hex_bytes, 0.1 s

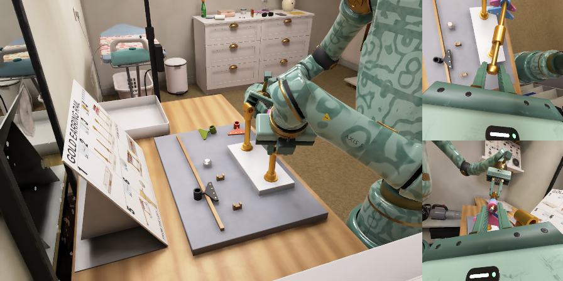R 153 380 786, 2 -18 -98, -91 -42 6, 20. L 141 372 587, 4 82 57, 100 0 -7, 24. Base. Camera 1387, -1 51 86, 100 2 0

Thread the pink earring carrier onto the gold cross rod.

7FB801800800800800B7C800800800800800800DDF800800800
